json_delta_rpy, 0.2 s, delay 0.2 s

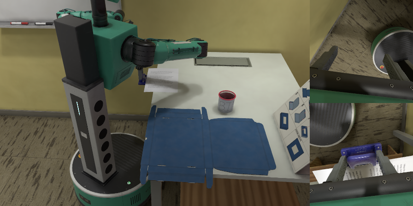R 356 7 34, 0 1 -100, 86 51 1, 64. L 480 270 129, -1 0 -100, -50 -87 0, 100. Base. Camera -950 -1055 1030, 65 48 -59, 58 -82 -2

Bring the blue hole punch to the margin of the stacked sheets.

{"right": {"position": {"x": 4.7, "y": -8.1, "z": 0.5}, "grip": 0.36}}
